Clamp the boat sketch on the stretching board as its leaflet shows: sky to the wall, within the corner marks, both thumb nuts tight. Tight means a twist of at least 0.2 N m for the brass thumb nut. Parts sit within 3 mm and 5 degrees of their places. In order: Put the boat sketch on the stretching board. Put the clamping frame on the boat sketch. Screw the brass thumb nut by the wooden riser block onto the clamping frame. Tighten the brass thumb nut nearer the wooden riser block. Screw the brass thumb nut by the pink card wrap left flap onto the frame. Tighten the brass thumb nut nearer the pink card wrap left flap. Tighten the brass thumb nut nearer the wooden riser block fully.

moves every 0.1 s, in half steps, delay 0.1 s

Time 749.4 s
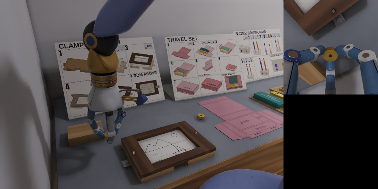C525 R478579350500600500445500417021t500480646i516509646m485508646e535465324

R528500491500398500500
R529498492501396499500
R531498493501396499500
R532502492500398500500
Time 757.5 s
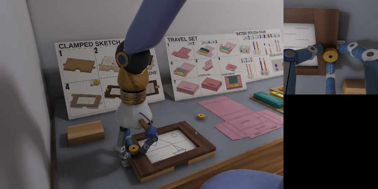C525 R494587346500600500400500495035t500475647i522513646m478512646e537462317

R500498500500386500500
R500498500500386500500
R500500500500384500500t500503500i498499500m502499500
R500500500500384500500t500505500i496498500m504498500
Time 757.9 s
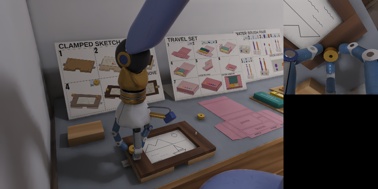C525 R494587346500600500437500422035t500475647i522513646m478512646e540462321

R500498500500384500500t500505500m504498500
R500498500501384501500t500505500i496498500m504498500
R500500500501392501500t500505500i496497500m504498500
R500500500500430500500t500500499i496497500m504498500
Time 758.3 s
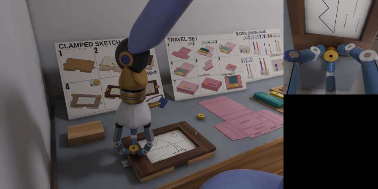C525 R494587347500600500515500401025t500480647i518511647m482510647e544463326

R500500500500480500500t500502499i499499499m501500499
R500500500500542500500t500507497i493495496m508496496
R500500500500590500500t500513495i487492492m514493492
R500500500500612500500t500515493i482490490m517490490
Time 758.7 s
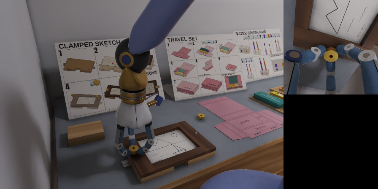C525 R494587347500600500515500401022t500482646i517510646m484510646e545463327

R500500500500616500500
R500498500500616500500m516489491
R500498500499616501500
R499498499499616501500
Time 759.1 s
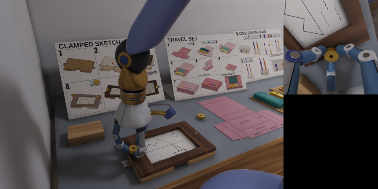C525 R494587347500600500437500423021t500482646i517509646m485509646e541462323

R500498500500616500500
R499498499499616499500
R499498499499616501500
R500498500499616501500
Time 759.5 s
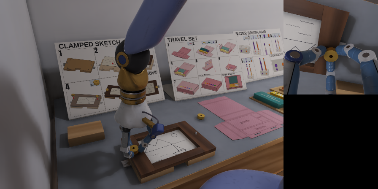C525 R494587347500600500400500495021t500482646i516509646m484509646e538462318

R500498500500616500500
R500498500500616500500
R500498500500618500500
R500498500500616500500
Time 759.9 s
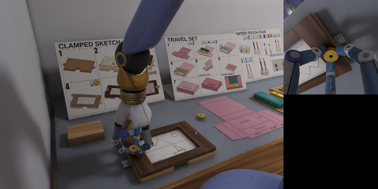C525 R495587346500600500430500571021t500482646i516509646m484509646e535462314

R499498501500616500500e481502474
R500498500500616503500
R500498500501616501500i483492491m516490491
R500498500500616500500
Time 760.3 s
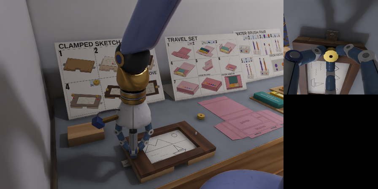C525 R494587346500600500506500600021t500482646i516509646m484509646e531462309

R499498501500616500500
R500498500500616500500
R500498500500616500500
R501498501501616501500
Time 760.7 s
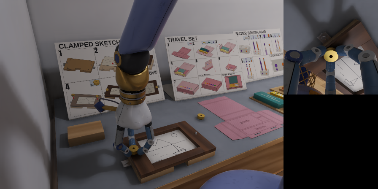C525 R494587346500600500578500562021t500482646i516510646m484509646e527463305

R501498501501616501500
R500498500500616500500
R501498501500616500500
R503498500500616500500
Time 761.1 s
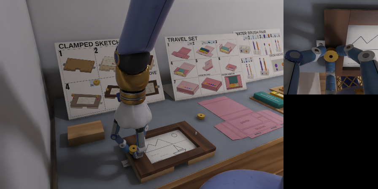C525 R494587346500600500599500483021t500482646i516510646m484509646e523465300

R501498499500612500500t500511495i488493493m513492493
R500498500500592500500t500504498i496498498m505497498
R501498499500568500500t500499500i500501500m500501500e476514470
R503498500500536500500t500499500i501501500m499501500
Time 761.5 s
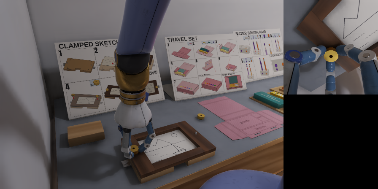C525 R494587346500600500563500422022t500481646i517510646m483509646e519467295

Rt500499500i501501500m498501500
R501498501500502500500t500498500i501501500
R500500500t500495500i503502500m496502500
Ri503502500
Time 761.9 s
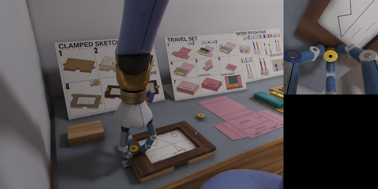C525 R494587346500600500554500416027t500479647i518511646m481511647e517468292

Ri503501500
R500498500500492500500
R500498500501454499500
R500500500501414499500
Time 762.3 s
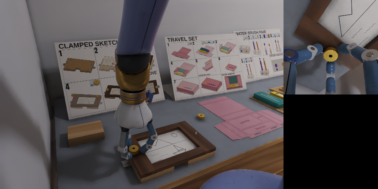C525 R494587346500600500558500419034t500475647i521513646m478512647e517468292

R500500500500392500500
R501500501500388500500
R500500500500388500500
R500500500500388500500
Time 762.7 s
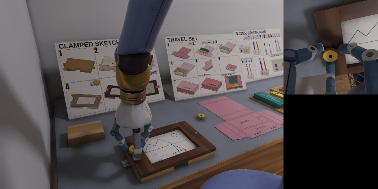C525 R494587346500600500598500482034t500475647i522513646m478512647e521466297

R500500500500388500500
R500498500500388500500
R500498500500388500500
R500500500500390500500
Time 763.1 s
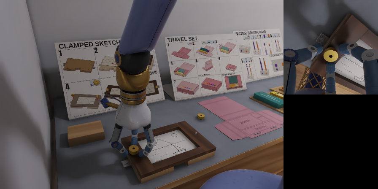C525 R494587346500600500581500559034t500475647i522513646m478512647e526463303

R500500500501388499500
R500500500501388499500
R500500500499388499500
R501500501499390499500
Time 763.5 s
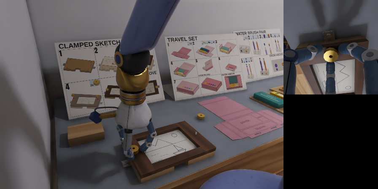C525 R494587346500600501513499599034t500475647i522513646m478512647e530462307

R500500500500388500500
R500498500500388500500
R500500500500388500500
R500500500500388500500
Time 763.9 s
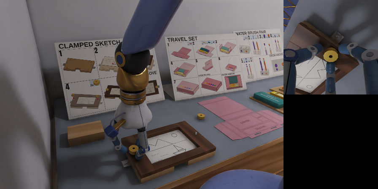C525 R494587346500600500437500578034t500475647i522513646m478512647e533462312

R500500500500388500500
R500500500500390500500e509500514
R500500500500390500500
R500500500501388499500
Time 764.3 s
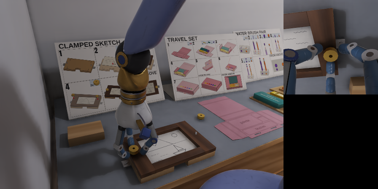C525 R494587346500600500400500509034t500475647i522513646m478512647e536462316

R501500501501388499500
R500500500500388500500
R500500500500388500500
R500500500500388500500t500503500i498499500m503499500
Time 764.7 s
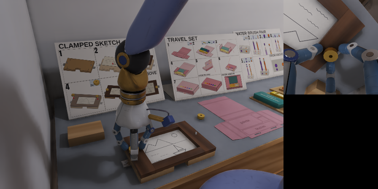C525 R494587347500600500425500434034t500475647i522513646m478512647e539462320

R500500500500388500500t500505500i496498500m505498500
R500498500500388500500t500505500
R500500500501388501500t500505500i496498500m505497500
R500500500501396501500t500505500i496498500m505497500
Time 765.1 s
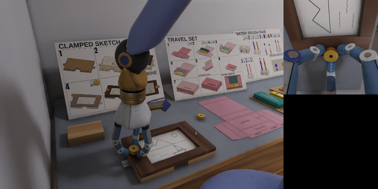C525 R494587347500600500496500400026t500479647i518511646m482511647e542463325

R500500500500434500500t500501500i501500500m505497500
R500500500500482500500t500505497i495496497m507497496
R500500500500542500500t500510495i488492493m513493492
R500500500500588500500t500511495i487491493m513493492
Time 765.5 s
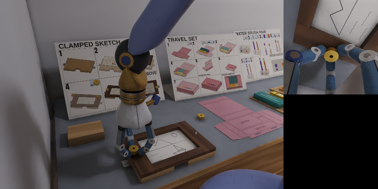C525 R494587347500600500531500405022t500481647i517511646m484509647e545464328

R500498500500612500500
R501498499500618500500t500512495i485492493m514491492
R501498499500618500500t500513494i483492491m515490491
R500498500499616501500t500514493i482492491m516490490
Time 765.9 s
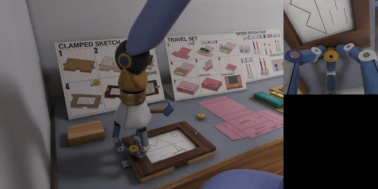C525 R494588347500600500454500411021t500482646i517509646m485509646e541463323

R500498500499616501500i483492491
R500498500499616499500
R499498499499616499500
R499498499500616500500
